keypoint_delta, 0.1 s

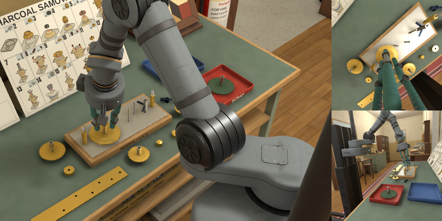R -123 935 964, -7 96 28, 72 -15 68, 34. Base. Camera 1017, 4 67 74, 100 -5 0

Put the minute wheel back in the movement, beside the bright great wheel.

R498464501500501496500502497 B500500500
